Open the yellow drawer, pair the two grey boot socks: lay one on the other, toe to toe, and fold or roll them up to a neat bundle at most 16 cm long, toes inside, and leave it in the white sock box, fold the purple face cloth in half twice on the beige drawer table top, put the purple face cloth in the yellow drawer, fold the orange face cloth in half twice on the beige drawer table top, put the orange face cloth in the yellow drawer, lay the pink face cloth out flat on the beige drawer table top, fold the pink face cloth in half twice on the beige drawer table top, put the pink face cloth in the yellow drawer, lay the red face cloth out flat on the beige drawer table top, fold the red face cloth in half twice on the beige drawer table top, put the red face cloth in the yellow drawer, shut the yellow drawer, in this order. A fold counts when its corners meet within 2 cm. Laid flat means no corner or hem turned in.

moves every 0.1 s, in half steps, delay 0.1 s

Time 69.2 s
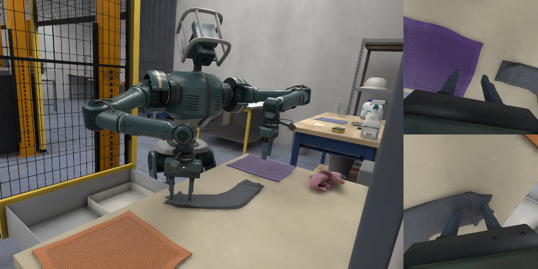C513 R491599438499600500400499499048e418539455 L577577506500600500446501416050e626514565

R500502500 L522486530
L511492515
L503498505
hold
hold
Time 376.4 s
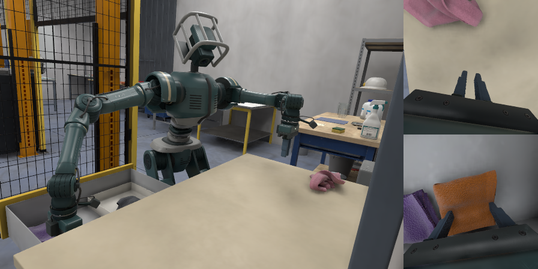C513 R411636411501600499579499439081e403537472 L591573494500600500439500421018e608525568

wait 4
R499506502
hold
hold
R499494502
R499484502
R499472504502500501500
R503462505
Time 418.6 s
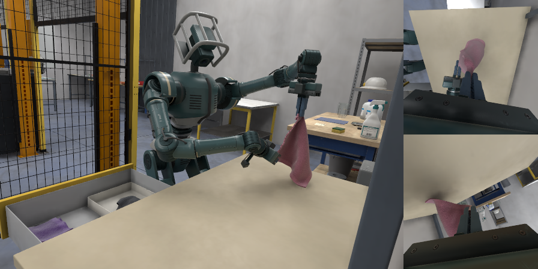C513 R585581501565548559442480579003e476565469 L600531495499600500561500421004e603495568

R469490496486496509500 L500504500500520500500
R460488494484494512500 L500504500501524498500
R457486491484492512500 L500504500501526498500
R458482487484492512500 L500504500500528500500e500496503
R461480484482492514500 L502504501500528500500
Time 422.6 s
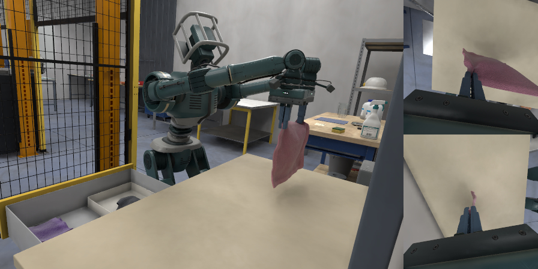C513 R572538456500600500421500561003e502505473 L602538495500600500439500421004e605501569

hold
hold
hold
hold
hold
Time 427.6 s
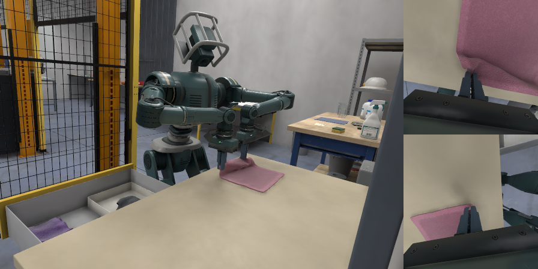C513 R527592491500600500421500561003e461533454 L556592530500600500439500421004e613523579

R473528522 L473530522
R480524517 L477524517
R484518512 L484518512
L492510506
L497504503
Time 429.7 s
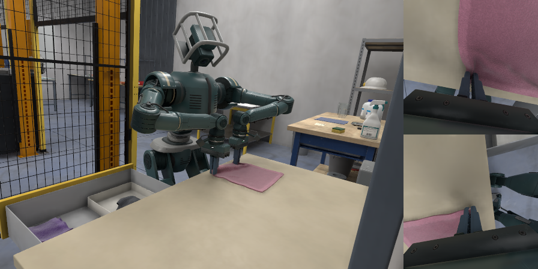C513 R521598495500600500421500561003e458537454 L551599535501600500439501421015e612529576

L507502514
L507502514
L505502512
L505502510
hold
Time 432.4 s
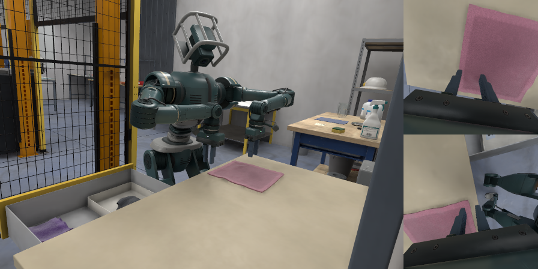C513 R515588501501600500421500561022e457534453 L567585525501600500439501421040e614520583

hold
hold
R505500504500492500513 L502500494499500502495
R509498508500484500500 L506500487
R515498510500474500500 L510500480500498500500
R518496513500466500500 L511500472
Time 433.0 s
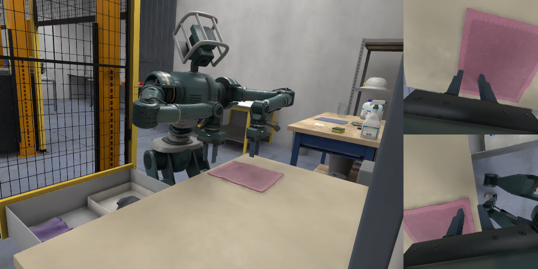C513 R516588502500600500417500556035e458533453 L568585523500600500439500421035e614520583

R520496517499462502500 L511498470
R520496517499462502500 L512498471
R521496516500462500500 L514498469
R521496516500462500500 L512500468
R521498516500462500500 L511502470
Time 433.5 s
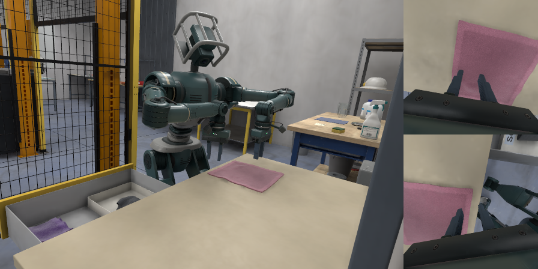C513 R521587506500600500403500525035e467533454 L571584516500600500440500420035e613521578

R519500514500462500500 L510502471
R519500514500462500500 L510502471
R519500514500462500500e529488507 L508502470
R521500516500462500500e524492506 L508502470e487496481
R521498516500462500500e526496507 L509502468e490494478
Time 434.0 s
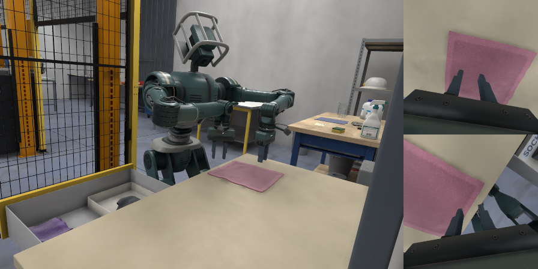C513 R527586510500600500401499486035e476531457 L574585507500600500440500420035e610521572

R520500517500462500500 L509502468
R519502514500464500500 L510504471
R519500514500464500500 L510502471
R519502514500462500500 L508504473
R519504514500462500500 L507506474
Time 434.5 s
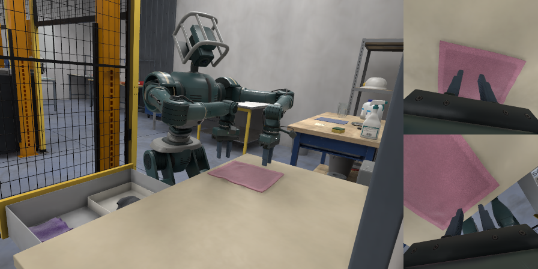C513 R532586514499600500410499456035e482531459 L576585499500600500440500420035e608521567

R519504514500462500500 L507506474
R519504514500462500500 L508506475
R518506513501464498500 L507506477
R515504510501470498500 L506506481
R509504508500478500500 L505504486
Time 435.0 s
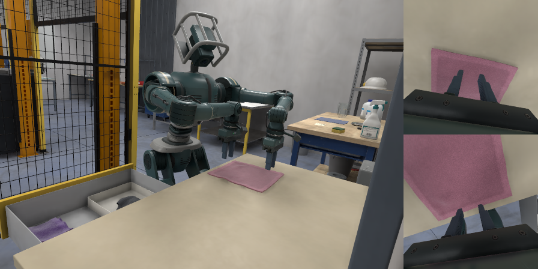C513 R537588518500600500431500427035e488531461 L578587492500600500440500420035e605523562

hold
R502500501
L500500500
hold
R500502500 L500502500
R500508500500498500500 L500508500
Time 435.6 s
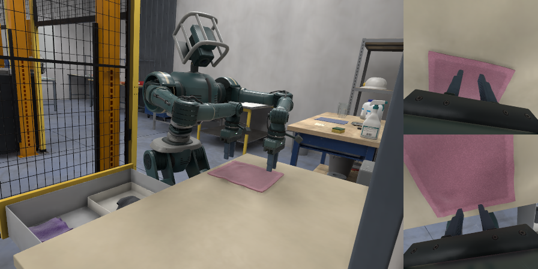C513 R539588519500600500439500421035e489531462 L579588490500600500440500420035e604523561

R500516500 L500516500
R498524499500498500500 L498524499
R498530499498498499500 L498532499500498503500
R497534497498498499500 L498534499
R498534499500498500500 L500534500500498500500
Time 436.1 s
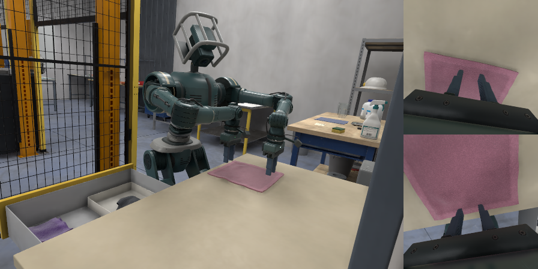C513 R538594519500600499440499420035e489534463 L578594490499600500440499420035e604527561

R498528499500498500500 L500528497
R498520499 L498520499
R500510500 L499510502
R501504498
L500500500500498500500
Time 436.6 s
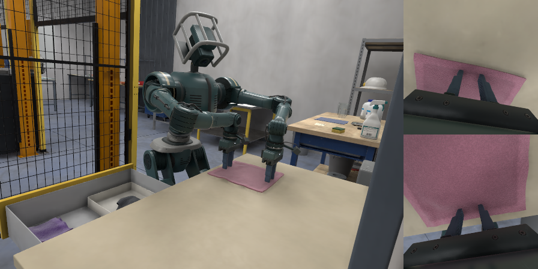C513 R538599519500600499441499419035e489537463 L578599490500600500441500419035e603529560

hold
hold
hold
R500502500 L500502500
R500504500 L500506500
R500506500 L500508500
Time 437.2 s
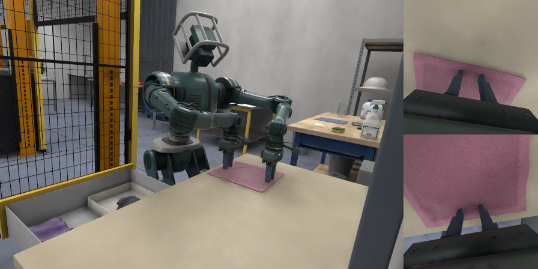C513 R538600518500600499441499419035e488537463 L578599490499600500441500419035e603529560

R500508500 L500508500
L500510500
hold
L500508500
hold
R500506500
hold
hold
L500506500
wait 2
R500506500500498500490 L500508500500500500490
R500506500500498500490 L500508500500500500490
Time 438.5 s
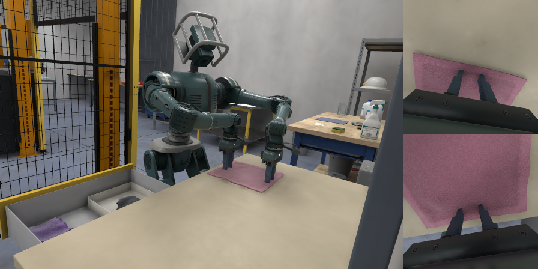C513 R538600518500600499441500419034e488537463 L578600490500600500441500419035e603529560

R500506500502500501490 L500508500500500500490
R500506500502500501490 L502508501502500501490
R498506499500500500490 L502508501502500501490
R498506499500500500492 L502508501500500500492
R498506499500500500495 L500508500500500500494
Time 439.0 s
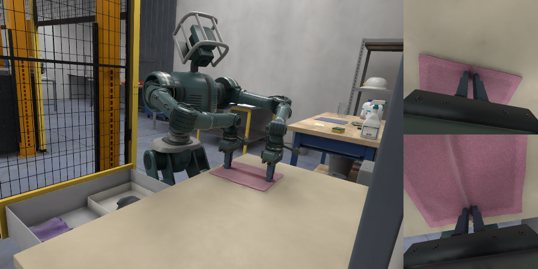C513 R538600518501600499442500419007e488537463 L578600490499600500441499419008e603529560

L502508501
hold
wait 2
R500506500502502501490 L502510501501500498490
hold
L502508501
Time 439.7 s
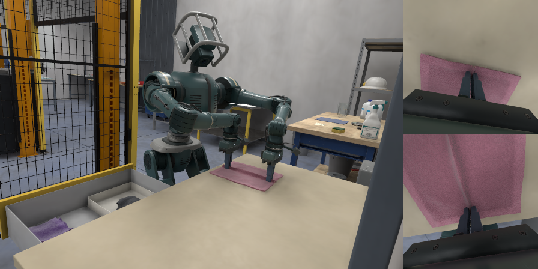C513 R538600518501600500441500419004e488537463 L578600490500600499441499419004e603529560

L502508501502500501500
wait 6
L502510501
hold
hold
L502508501
hold
hold
R499498502 L502500501
R499490502 L500490503
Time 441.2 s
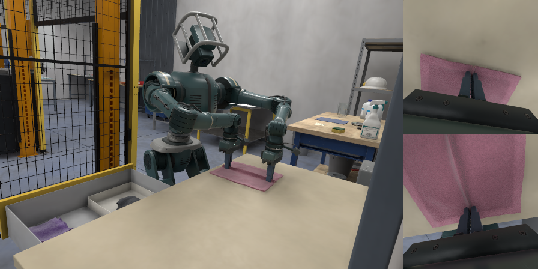C513 R538600518501600500441500419004e488537463 L578600490500600500441500419004e603529560

R499476502 L500476503
R499464502 L499464502
R497460503499500502500 L496460502
R497460503 L497462500
R499460504 L499460502500502500500
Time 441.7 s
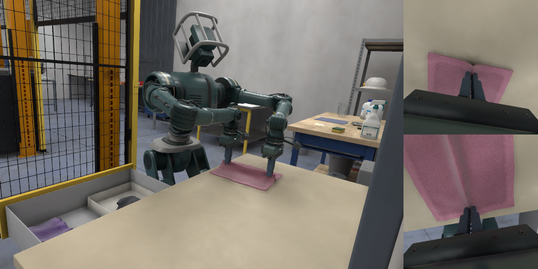C513 R538592519500600500441500419004e489532462 L578592490500600500441500419004e604525561

R497462503 L496460502
R497462503500502500500 L496460502
R496462505 L496462502
R498460506 L495462503500502500500
R498460506500502500500 L493462502
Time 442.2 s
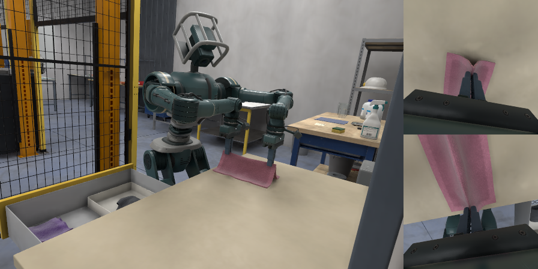C513 R537581520500600500440500420004e490527462 L577581491500600500440500420004e604520561

R496462505 L493462502500502500500
R496464505 L493462502
R497470503 L494468500
R499478502 L497478500
R499488502 L498490499
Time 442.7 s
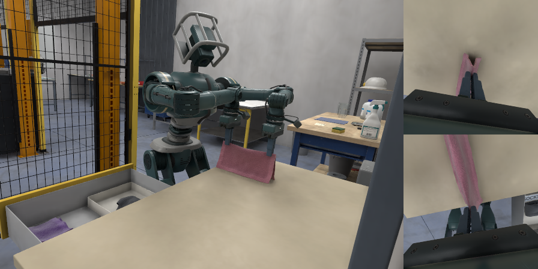C513 R536573521500600499440500420004e490523462 L575572491500600500439500421004e604516561

hold
hold
L500500500
hold
hold
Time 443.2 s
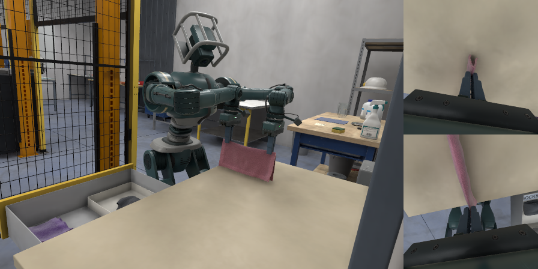C513 R536571521500600500440500420004e490522462 L575571491500600500439500420004e604515561

R497502495 L495500493
R492504488503502500500 L488500487
R484508478 L482506478498502499500
R480512472 L478514473
R478516470 L478518470
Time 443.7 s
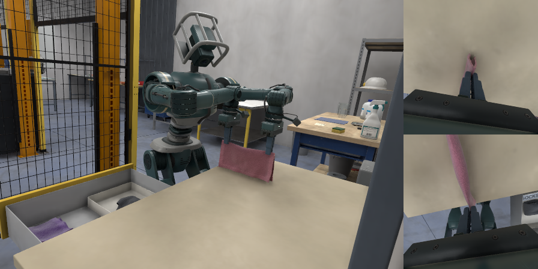C513 R534572519500600501439501421004e487523460 L573571489500600500439500421004e602516558

R478518470 L477516469
R477518472 L477516469
R475516470 L478516470
R477516469 L478518470
R478516470 L477518472
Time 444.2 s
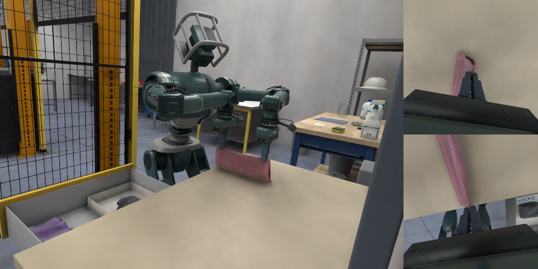C513 R528576511500600501439501421004e476526456 L567576481500600500439500421004e595518551

R478516470 L477516472
R477518472 L478516470
R478520473499500502500 L478520470
R478522473 L478522473
R481522473 L480522474
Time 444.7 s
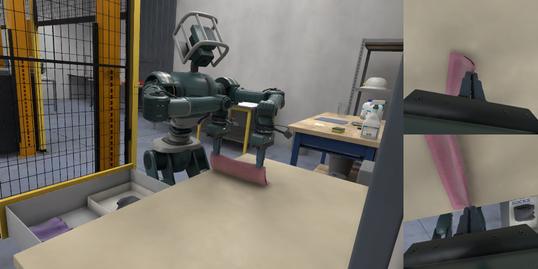C513 R522582502499600500439500421004e464529453 L560581472500600500439500421004e586522542

R478524473 L480524474
R478524473 L478524473
R480524474 L480524472
R481524473 L481524473
R480524474 L481524476
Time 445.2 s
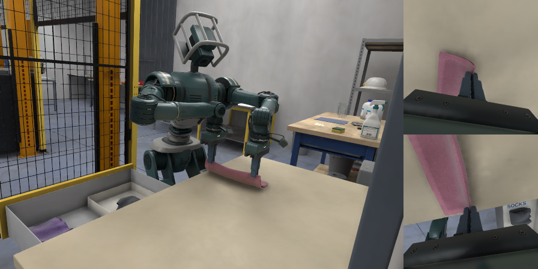C513 R517587496499600500439500421004e455531453 L555587466500600500439500421004e578525537

R481524476 L481526476
R481526476 L481526476
R483528474 L480528474
R483526477 L481526476
R485520481 L486520480500500500500
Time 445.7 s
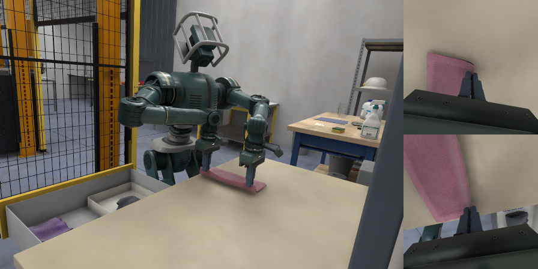C513 R511595488499600501439500421004e445534454 L549595458500600500439500421004e564531531

R489514485 L491514486
R495508493 L494508492
hold
hold
hold
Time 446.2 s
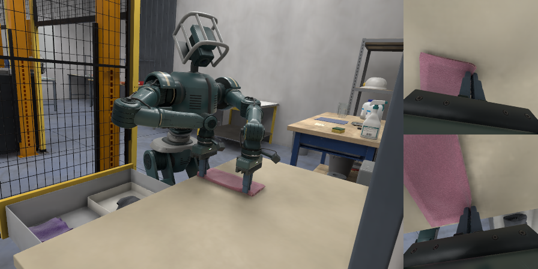C513 R509598486499600500439500421004e442534454 L547597456500600500439500421004e558532530

R498502499500500500514 L500500500500500500514
hold
hold
hold
hold
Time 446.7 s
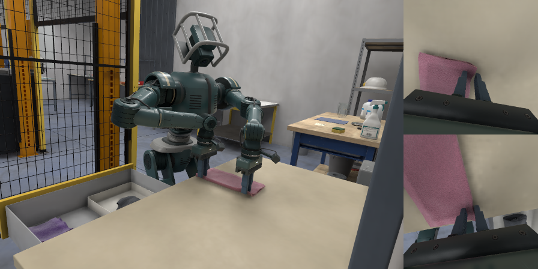C513 R509598486499600500439500421018e442534454 L547597456500600500439500421018e558532530

hold
R498500499 L498500499
R495500493 L497500497e493512502
R492500491 L497500497e492516501
hold
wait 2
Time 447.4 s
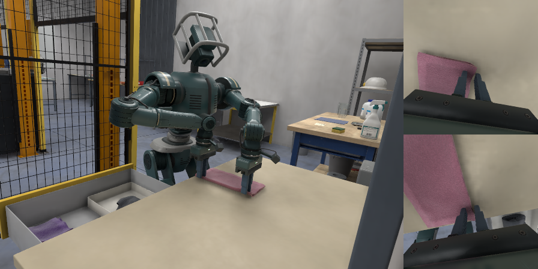C513 R508598485499600500439500421018e440534454 L547597455500600500439500421018e557534530

hold
R503494497500508500540 L502494501
R505488494500518500540 L506486502
R508482494498528499540 L509476505
R509478492498534499540e503488497 L510470506
R511476491500536500540e505486497 L510466506
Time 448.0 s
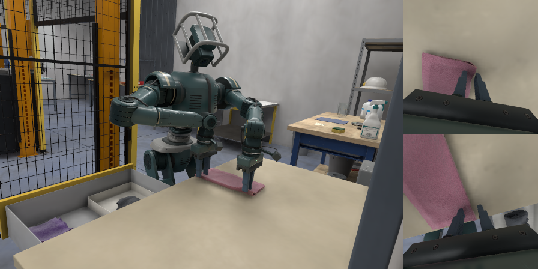C513 R509595483500600500428500431040e441532454 L548594456500600500439500421018e561532530

R509476489500538500540e503486497 L513466506
R509476489500538500540 L513466506
R511476491500538500536 L515468508
R515484495501538498500 L518476516
R520492496500538500500 L527484524
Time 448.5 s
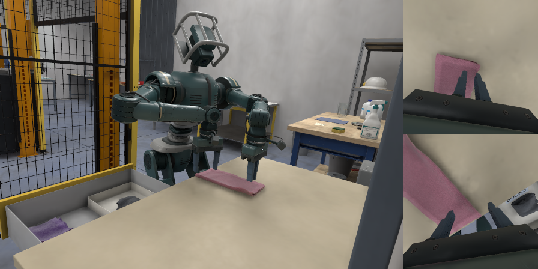C513 R512589481500600500410500457081e442530454 L551585458500600500439500421018e566528532

R522498496500538500500 L533488529
R524498497500538500500 L535490530
R523500499500538500500 L535490530
R523500499500536500500 L533490529
R524500497500538500500 L536490529
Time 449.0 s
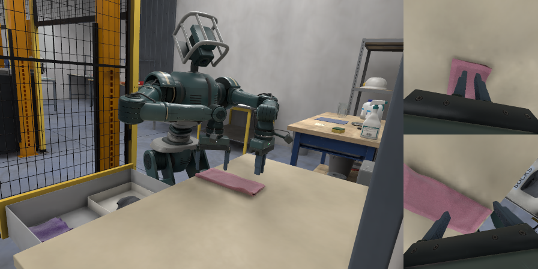C513 R518588480500600500400500492099e448531453 L560582465500600500439500421018e580527538

R524500497500538500500 L536490529
R523502499500538500500 L538490533
R523502499500536497500 L541490536
R524504497500538497500 L551490545
R525506496500538500500 L562492554
